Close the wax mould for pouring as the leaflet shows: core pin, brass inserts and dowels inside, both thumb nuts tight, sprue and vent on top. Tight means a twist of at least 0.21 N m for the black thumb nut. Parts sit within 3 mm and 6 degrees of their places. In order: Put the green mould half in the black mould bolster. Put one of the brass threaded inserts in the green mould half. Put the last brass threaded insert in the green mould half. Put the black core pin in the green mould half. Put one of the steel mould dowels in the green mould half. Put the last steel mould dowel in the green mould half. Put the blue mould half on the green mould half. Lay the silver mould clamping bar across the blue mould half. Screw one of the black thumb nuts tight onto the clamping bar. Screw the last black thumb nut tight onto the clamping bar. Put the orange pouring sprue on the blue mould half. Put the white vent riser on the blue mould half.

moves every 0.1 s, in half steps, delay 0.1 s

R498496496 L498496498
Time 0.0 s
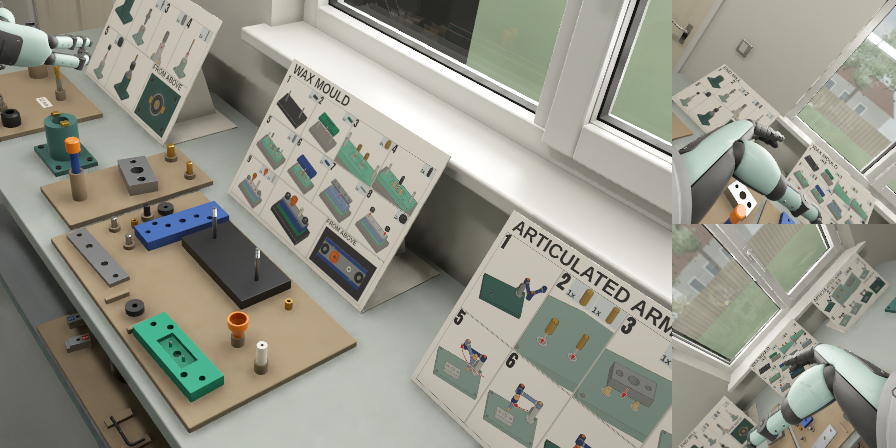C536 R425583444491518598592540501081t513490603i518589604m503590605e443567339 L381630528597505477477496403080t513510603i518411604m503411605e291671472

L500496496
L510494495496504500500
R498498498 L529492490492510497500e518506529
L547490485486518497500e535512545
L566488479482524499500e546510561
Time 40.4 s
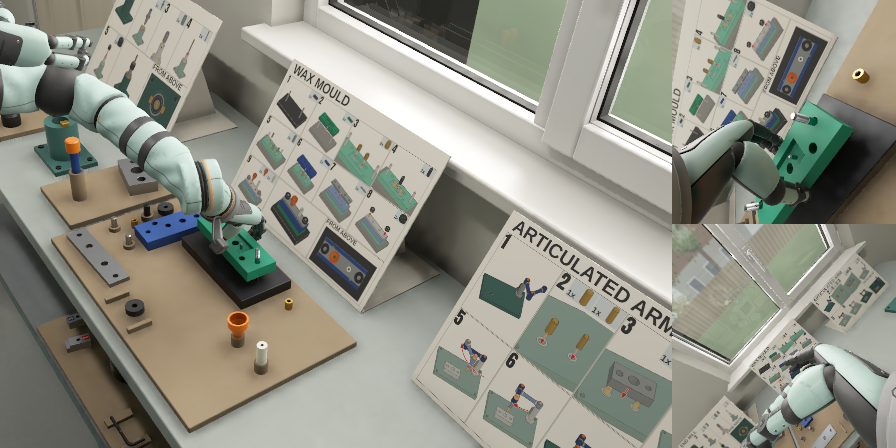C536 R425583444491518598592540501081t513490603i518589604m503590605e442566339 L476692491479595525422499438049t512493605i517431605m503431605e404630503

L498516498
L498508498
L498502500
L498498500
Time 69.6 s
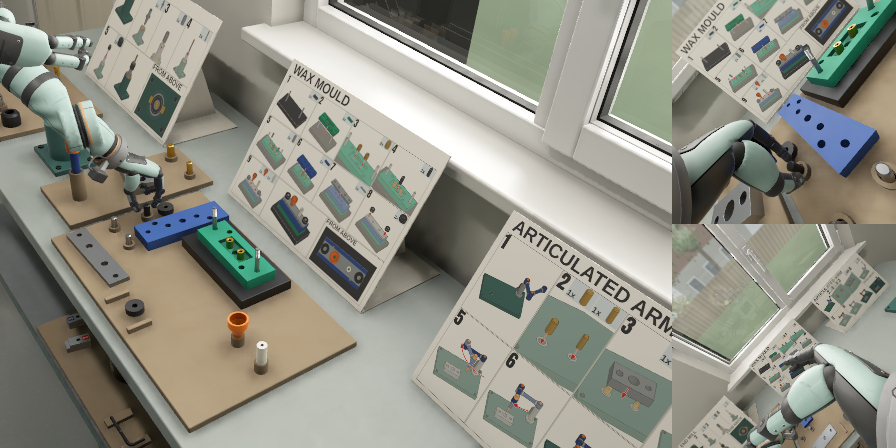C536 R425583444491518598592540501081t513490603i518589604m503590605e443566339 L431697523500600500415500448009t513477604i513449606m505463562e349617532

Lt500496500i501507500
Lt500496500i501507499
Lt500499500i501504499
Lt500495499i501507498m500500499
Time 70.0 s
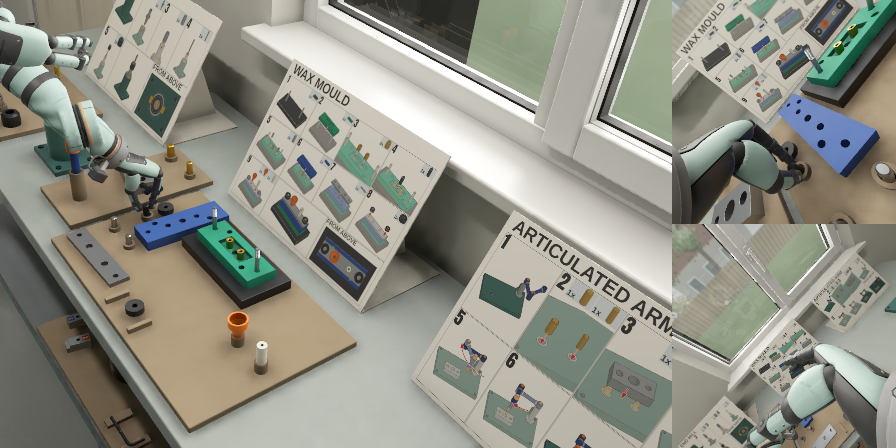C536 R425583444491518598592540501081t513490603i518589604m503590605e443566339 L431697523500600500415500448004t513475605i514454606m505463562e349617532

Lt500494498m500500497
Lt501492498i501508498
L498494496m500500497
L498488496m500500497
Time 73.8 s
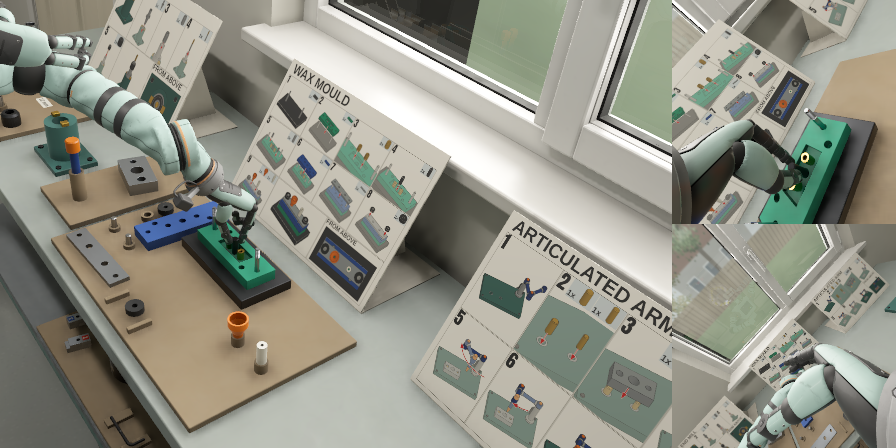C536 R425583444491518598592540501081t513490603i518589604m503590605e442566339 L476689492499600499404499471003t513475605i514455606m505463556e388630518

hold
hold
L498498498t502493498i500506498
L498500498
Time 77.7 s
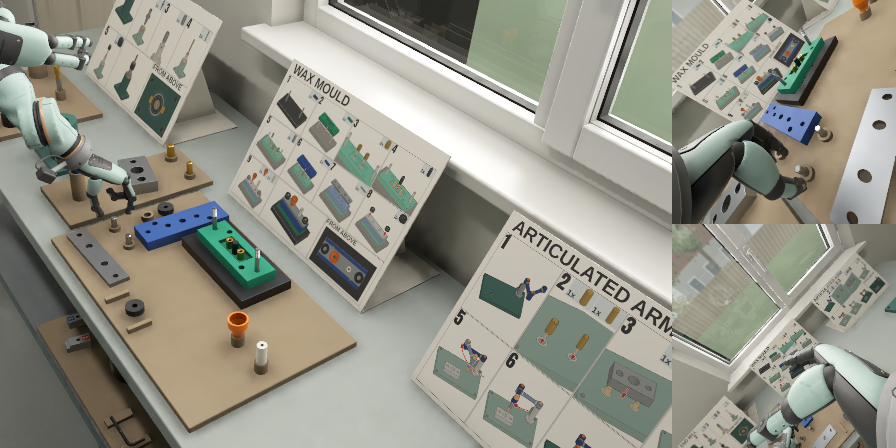C536 R425583444491518598592540501081t513490603i518589604m503590605e443566339 L418696512500600500404500471019t513483605i513439605m506463562e339611532

L498512496t500495500i500504500
Lt500495500i500504500
Lt500495500i500504500
Lt500495500i500505500
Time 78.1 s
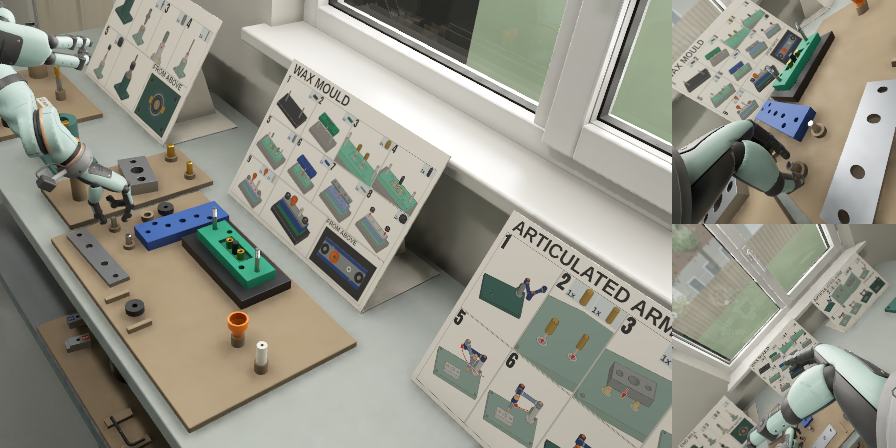C536 R425583444491518598592540501081t513490603i518589604m503590605e443566339 L418698512500600500404500471011t513477605i513444605m506463562e340613532

Lt499495500i500505500
Lt499495500i500505500
Lt500495500i501505500
Lt500495500i500505500
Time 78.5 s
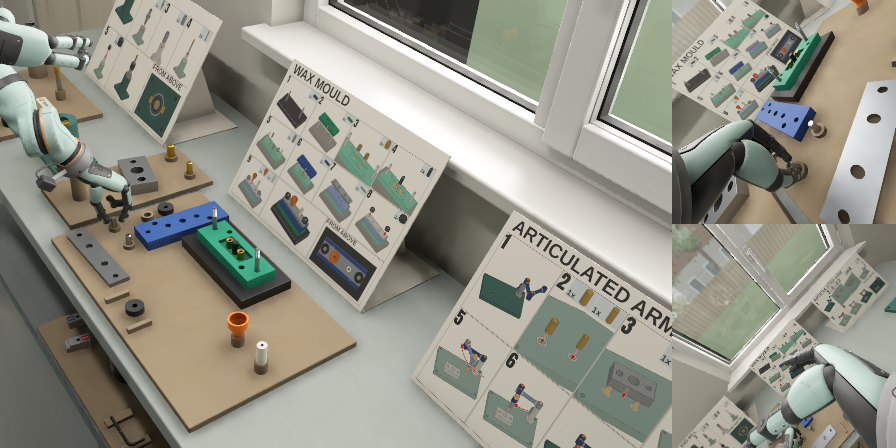C536 R425583444491518598592540501081t513490603i518589604m503590605e443566339 L418698512500600500404500471004t512472605i513448605m506463562e340613532

Li500505500
L498498498t501496499i501503499
L498498498t501494498i501505498m500500498
L498494498m500500497
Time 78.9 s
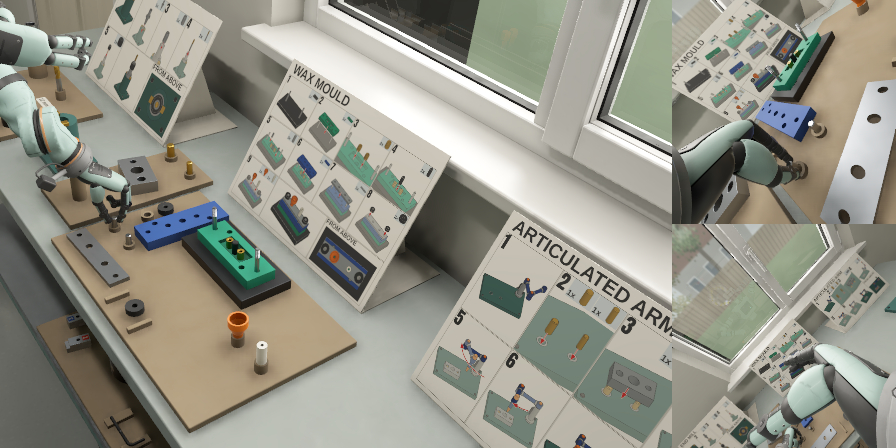C536 R425583444491518598592540501081t513490603i518589604m503590605e443566339 L418698512500600500404500471001t512470605i513451606m506463562e340613532

L498490498t500491498i501508498
L498480498t500492498m500500497
L500470496
L511464491
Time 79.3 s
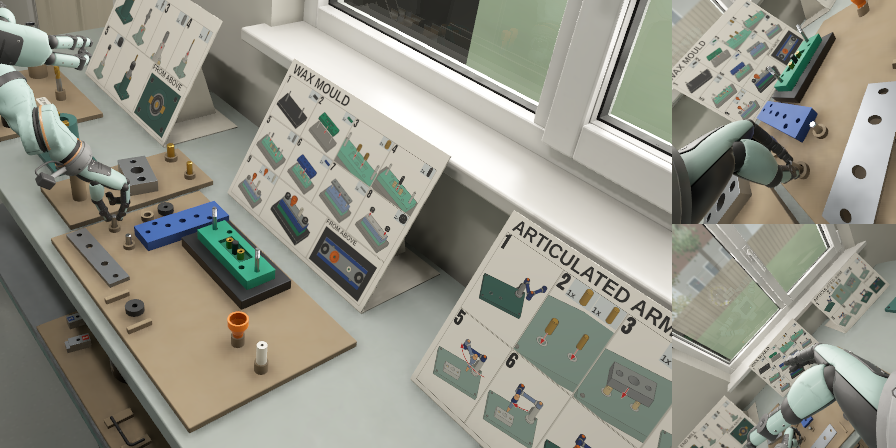C536 R425583444491518598592540501081t513490603i518589604m503590605e443566339 L418697512500600500404500471000t512469605i513451606m506463559e339611532

L523460486500498500500m500500498e518486499
L546462473e536506503
L569466463500496500500
L582474454500494500500
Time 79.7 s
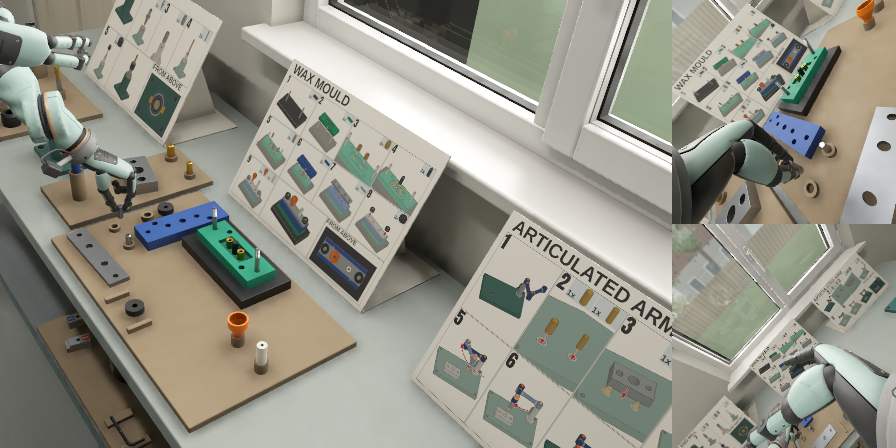C536 R425583444491518598592540501081t513490603i518589604m503590605e443566339 L426688508500600500405500470000t512469605i513451606m506463556e346612532

L586478450500494500500
L588482450500496500500t501493498i501507498
L588484450502496500500
L590486448502494498500
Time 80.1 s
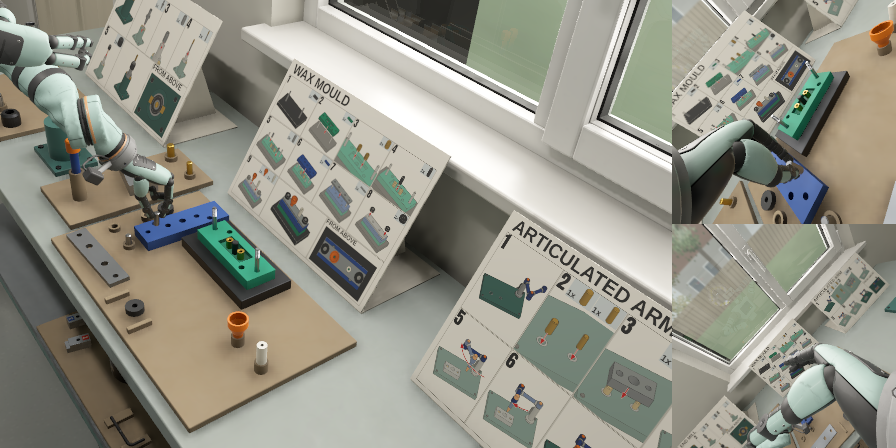C536 R425583444491518598592540501081t513490603i518589604m503590605e443566339 L445685498499600499406499466000t512469605i513451606m506463556e366622529

L590490448500494498500t501492498i501508498
L588494450500494498500
L588496450500494498500e588520450
L582502454502496498500i501508497
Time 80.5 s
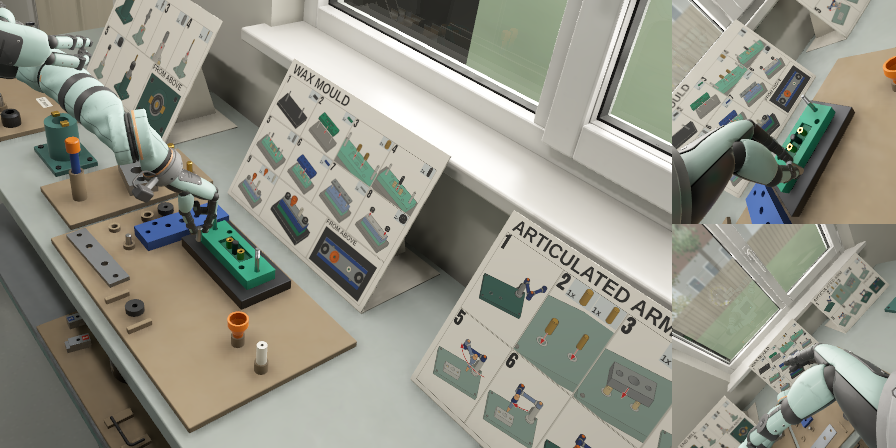C536 R425583444491518598592540501081t513490603i518589604m503590605e442566339 L465684487499600499408499462000t512469605i513451606m506463556e386628520

L571508461502496498500
L546508473
L523506486500498496500
L508502495t501493498i501507498
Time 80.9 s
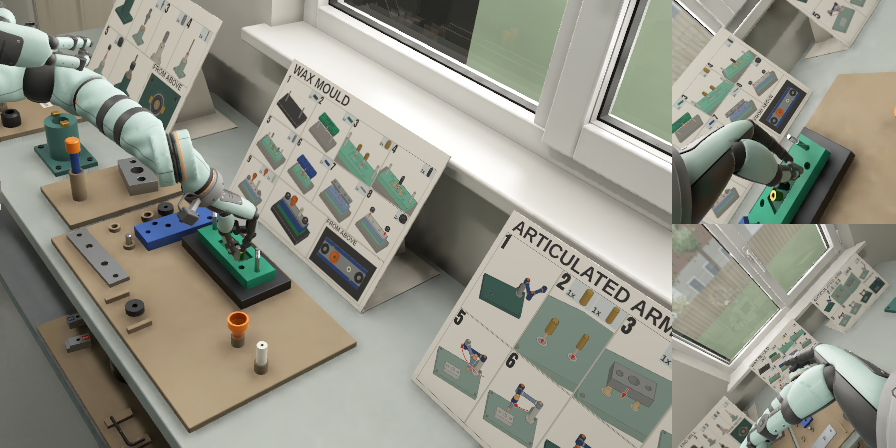C536 R425583444491518598592540501081t513490603i518589604m503590605e442566339 L478685480499600500409499460000t512469605i513451606m506463556e395630513

Li501506498
Lm500500501
L498498500t501494498
hold
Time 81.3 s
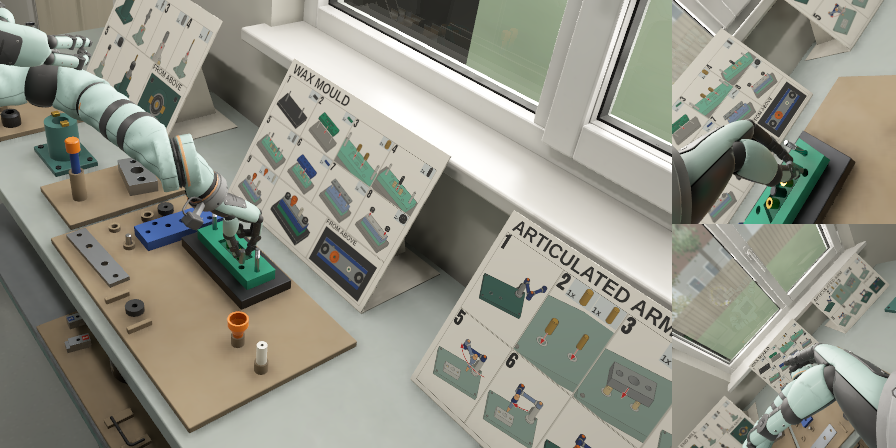C536 R425583444491518598592540501081t513490603i518589604m503590605e442566339 L479686480500600500409500459000t512469605i513451606m506463557e396631512

hold
hold
L496502498500500498500
L496506498502500496500
L498506500
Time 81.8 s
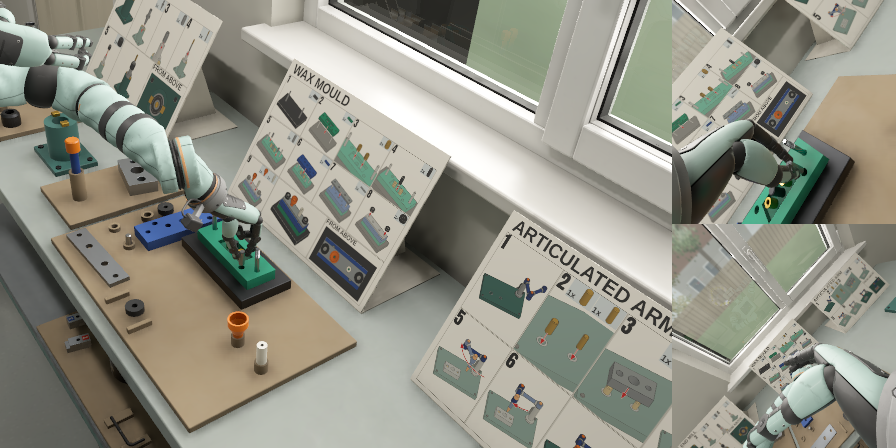C536 R425583444491518598592540501081t513490603i518589604m503590605e442566339 L479687480502600501409502459000t512469605i513451606m506463557e395632512

L498506500
L498504498
L498502498
L498502498
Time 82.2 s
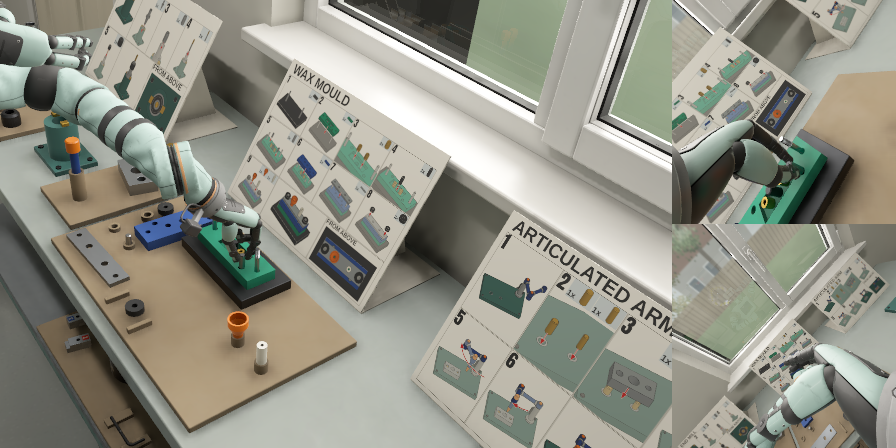C536 R425583444491518598592540501081t513490603i518589604m503590605e442566339 L479689480502600501409502459000t512469605i513451606m506463557e395633511

L496502498
L498502500
hold
L498496498
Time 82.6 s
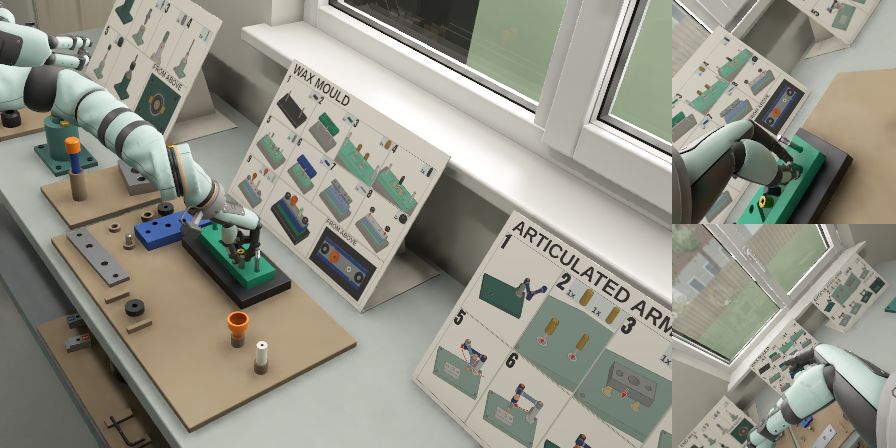C536 R425583444491518598592540501081t513490603i518589604m503590605e442566339 L479690480502600501409502459000t513470605i513451606m506463557e395633511

hold
hold
L498500498
L498504498
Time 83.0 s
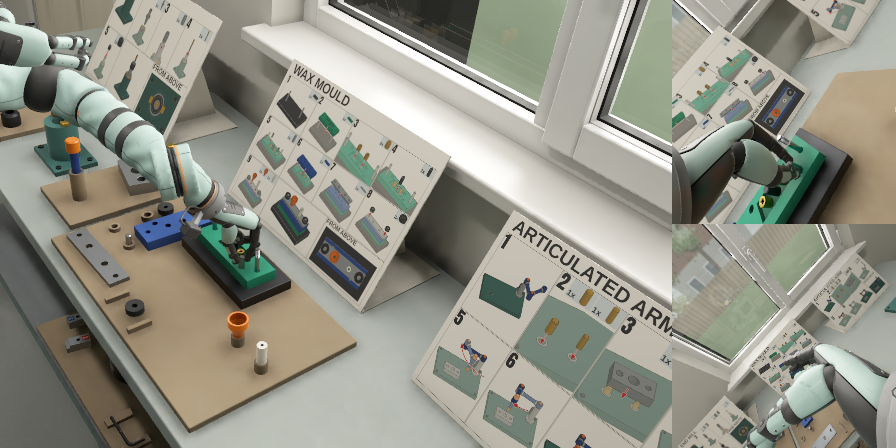C536 R425583444491518598592540501081t513490603i518589604m503590605e442566339 L479689480502600501409502459000t513470605i513451606m506463557e395633511

L498506498
L498506500
hold
hold
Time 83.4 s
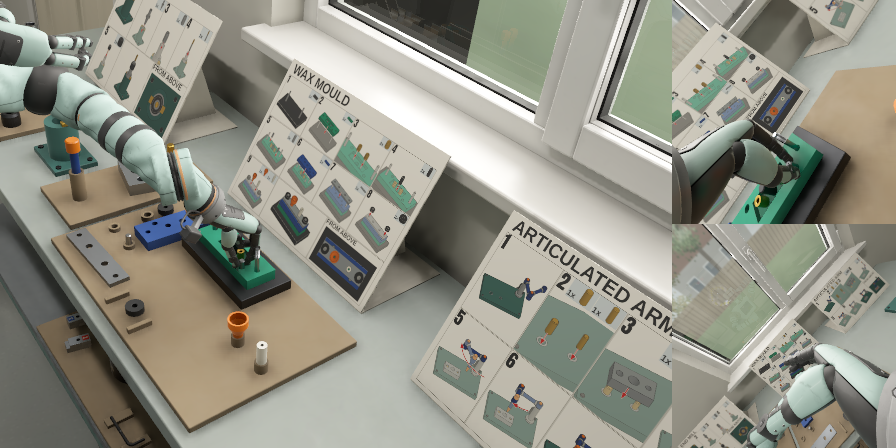C536 R425583444491518598592540501081t513490603i518589604m503590605e442566339 L479691480502600501409502459000t513470605i513451606m506463557e395634511

hold
L498496498t501495499i501505499
L498494498t500498500i500502500
Lt500501500i500499500
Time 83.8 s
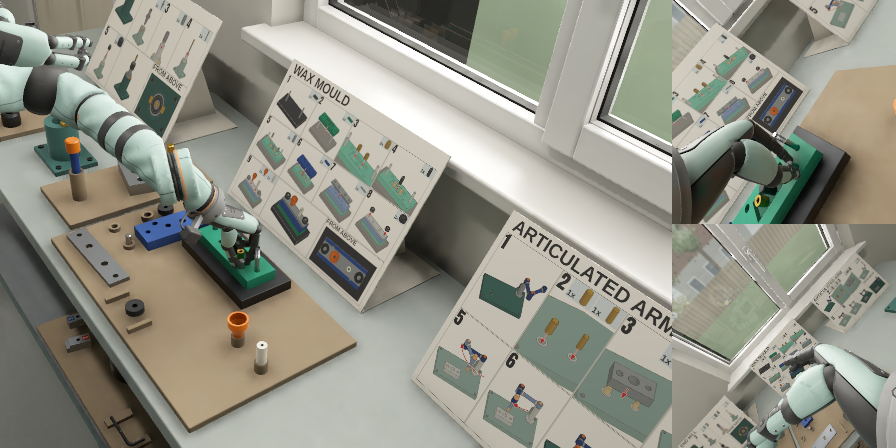C536 R425583444491518598592540501081t513490603i518589604m503590605e442566339 L479691480502600501409502459000t513470605i513451606m506463557e395634511

L498494500t500501500
L498488500t500502499i500498499
L494480500500504500500t500503500i500497500
L480466505500512500500t500506500i499494500m500500501
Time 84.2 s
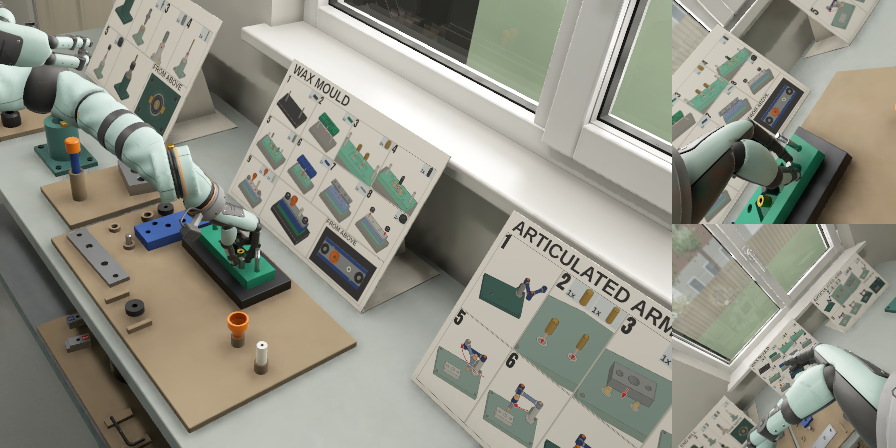C536 R425583444491518598592540501081t513490603i518589604m503590605e442566339 L479689480502600501408502460003t512472605i513449606m506463557e395633512

L461456513500520500500t500510500i499490500m500501503
L438458524500528500500t500512499i499489499
L420468530500532502500t500509499m500501503
L407484535500534502500i500496500
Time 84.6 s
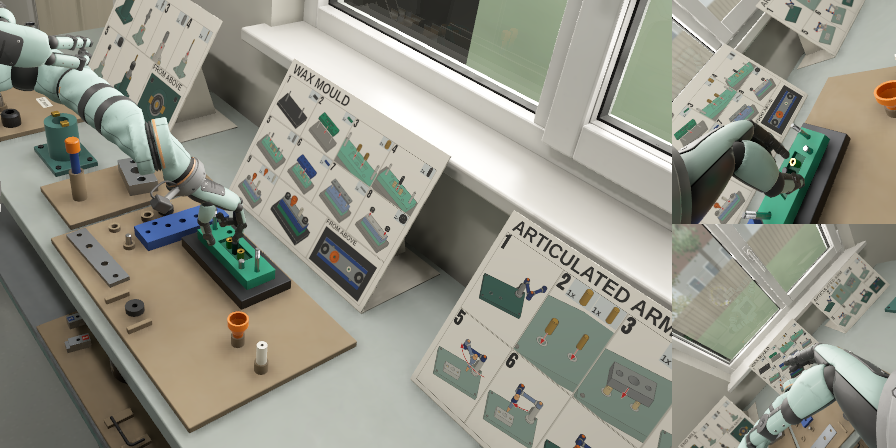C536 R425583444491518598592540501081t513490603i518589604m503590605e442566339 L469682484502600501403503475017t512482605i512439605m506464560e387628519

L405496537498536502500t500502500m500499502
L405504535498538504500
L407512535500536504500e414454526
L409520534500536502500
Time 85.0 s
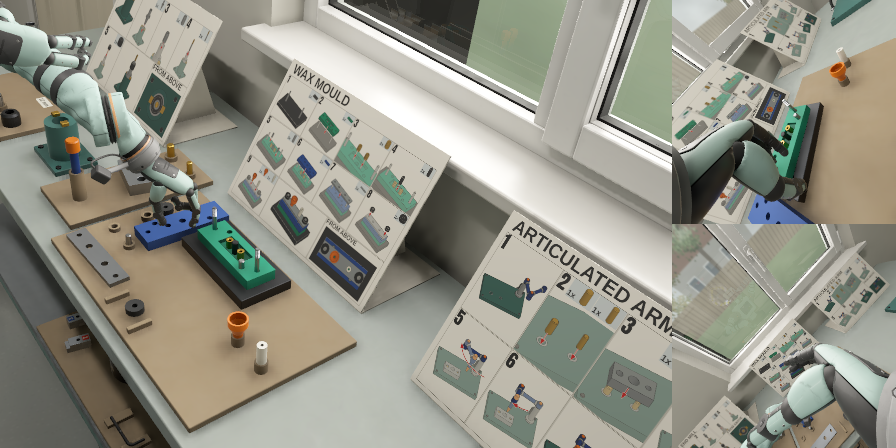C536 R425583444491518598592540501081t513490603i518589604m503590605e443566339 L446683493501600500400501506022t512485605i512437605m506463562e361618531

L413530532500536502500
L424540529500534502500
L438544524500530502500
L461534513500520502500
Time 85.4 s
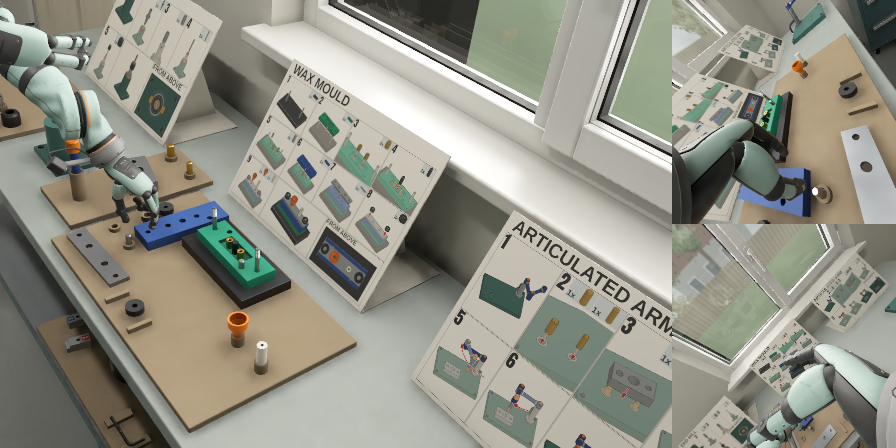C536 R425583444491518598592540501081t513490603i518589604m503590605e443566339 L431690499501600501404501528022t512485605i512437605m506463562e350613532

L482520505500510502500
L492508499500504502500
L496502498
hold
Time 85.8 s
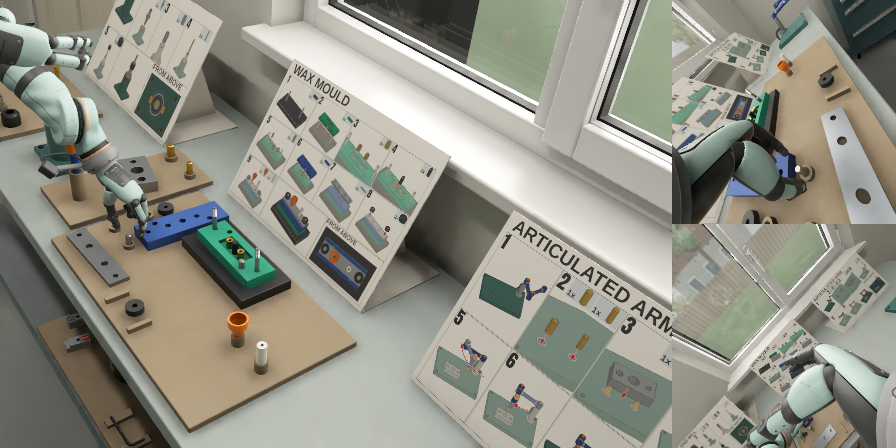C536 R425583444491518598592540501081t513490603i518589604m503590605e443566339 L428694500500600500406500535022t512485605i512437605m506463562e348613532

L498496498
hold
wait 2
L498506498t500494500i500506500
L498514498500502500500
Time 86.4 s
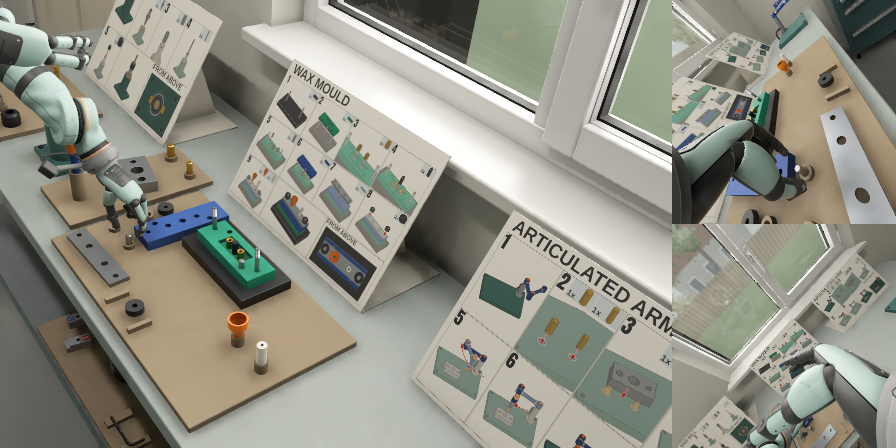C536 R425583444491518598592540501081t513490603i518589604m503590605e443566339 L427694500500600500406500535022t512485605i512437605m506463562e348613532

L498514496t500494500i500506500
L498512496t500495500i500506500
L498506498t500495500i500506500
Lt500495500i500506500
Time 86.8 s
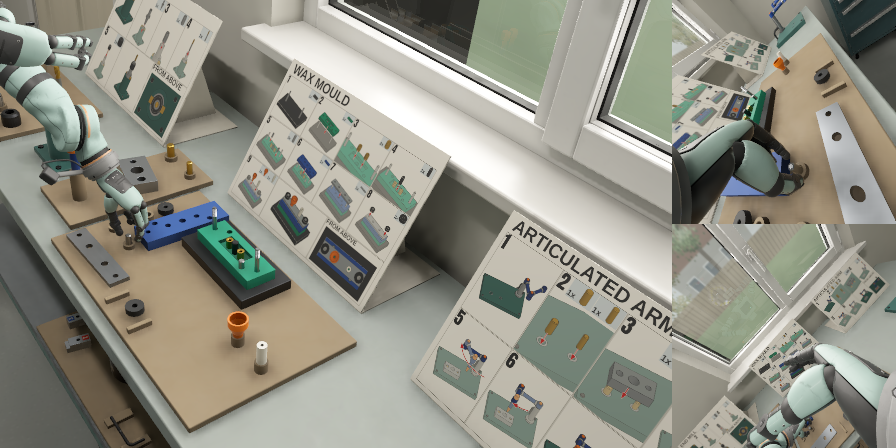C536 R425583444491518598592540501081t513490603i518589604m503590605e443566339 L427698500500600500407500536011t512478605i512444606m506463562e349615532

Lt500496500i501506500
Lt500495500i501506500
Lt500495500i501506500
Lt500495500i501506500
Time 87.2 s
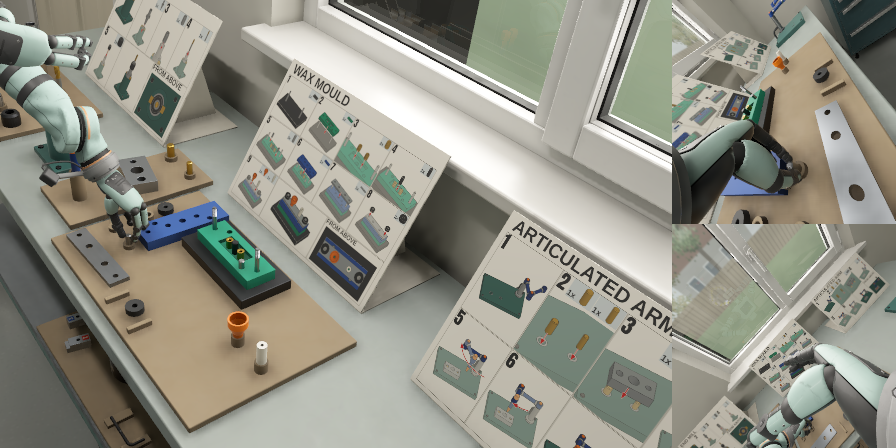C536 R425583444491518598592540501081t513490603i518589604m503590605e443566339 L427698500500600500407500536003t513473605i513451606m506463562e349615532

Lt500498499i500503499
Lt501495498i501507497m500500499
Li501507497m500500497
Lt501493498i501505498
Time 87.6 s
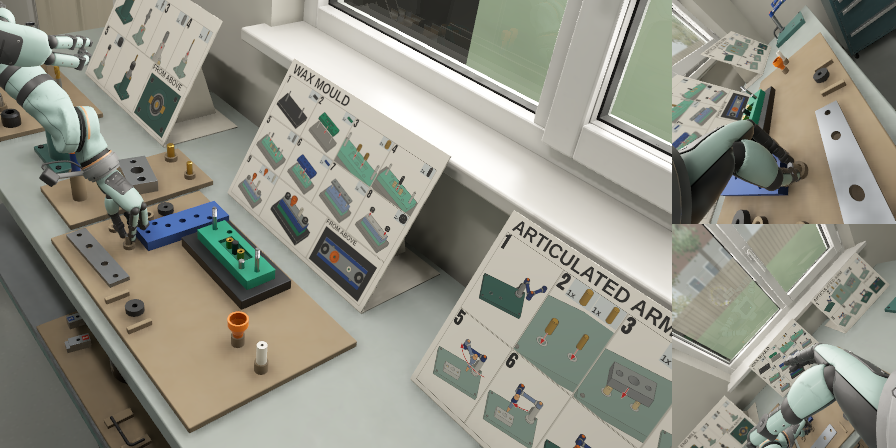C536 R425583444491518598592540501081t513490603i518589604m503590605e443566339 L427698500500600500407500536001t512472605i513454606m506463562e349615532

L498494498t501493498i501503498m500500497
L498486498500498500500i501503498m500500497
L500464498500494500500i501503498
L502440498500488500500
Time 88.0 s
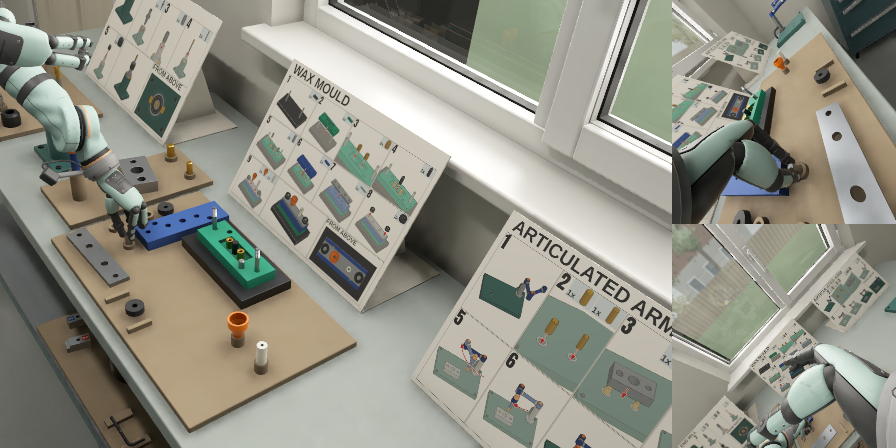C536 R425583444491518598592540501081t513490603i518589604m503590605e443566339 L427696500500600500406500535001t512473605i514455606m506463558e348613532

L506418496500482500500
L514404497500476500500
L526400498500474500500
L538402501500474500500
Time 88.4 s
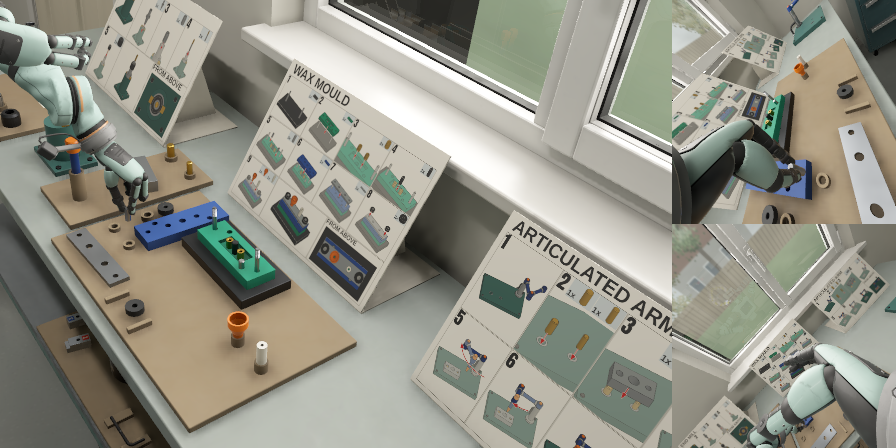C536 R425583444491518598592540501081t513490603i518589604m503590605e443566339 L430678501500600500402500520001t512473605i514455606m506463557e345605531

L554412502500474500500
L570426503500472500500
L584450504502472500500
L592474503502474500500
